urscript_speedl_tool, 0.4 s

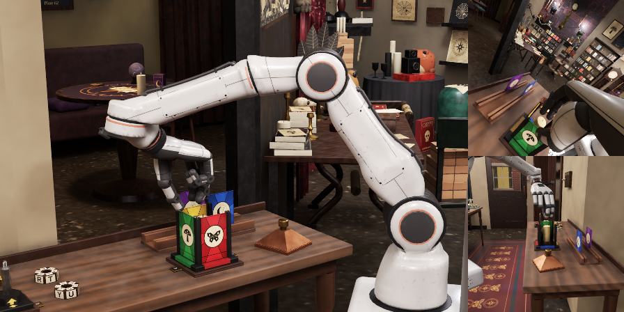R -118 498 1718, 14 98 16, 66 -21 72, 31, tips 22 42 176, 33 94 178, 8 93 177, -14 57 94, -30 56 85. Camera 664, 0 22 97, 100 1 0

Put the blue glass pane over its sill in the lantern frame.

speedl(in_tool([0.065, 0.172, 0.009, 0.15, 0.12, -1.09]), a=5)
rq_move(198)
set_thumb([0.000, -0.001, 0.002])
set_index([0.000, 0.000, 0.000])
set_middle([0.001, -0.002, 0.001])
set_ring([0.000, 0.000, 0.000])
set_little([0.000, 0.000, 0.000])
